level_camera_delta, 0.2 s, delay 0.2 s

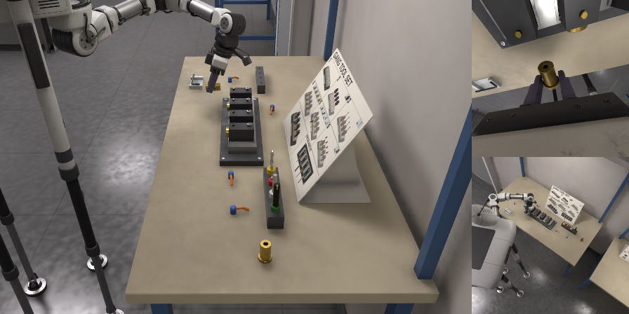R -88 635 1319, -34 94 -1, -1 -2 -100, 31. Base. Camera 1610, 0 57 82, 100 0 0

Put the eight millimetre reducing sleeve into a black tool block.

R509527520502499510469 B500500500
